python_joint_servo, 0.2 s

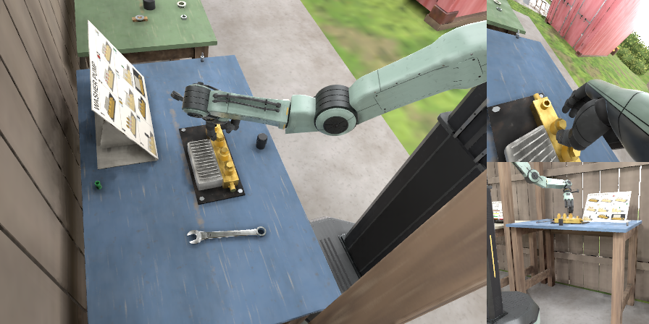R joints 25 37 51 -32 -108 119, 541 -344 959, 0 0 -100, -86 -51 0, 38, tips 20 27 149, 31 83 150, 9 85 150, -13 51 71. Torso joints 822. Base. Camera 788 372 1817, -26 -54 -80, -95 30 11
arm.servo_j([0.443, 0.648, 0.895, -0.554, -1.887, 2.082])
arm.gripper.move(0.038)
arm.move_thumb(0.020, 0.027, 0.149)
arm.move_index(0.031, 0.083, 0.150)
arm.move_middle(0.009, 0.085, 0.150)
arm.move_ring(-0.013, 0.051, 0.071)
torso.move(0.822)
base.move(0.000, 0.000, 0.000)

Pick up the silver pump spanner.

arm.servo_j([0.443, 0.645, 0.950, -0.565, -1.934, 2.051])
arm.gripper.move(0.040)
arm.move_thumb(0.020, 0.026, 0.149)
arm.move_index(0.031, 0.085, 0.150)
arm.move_ring(-0.013, 0.050, 0.076)
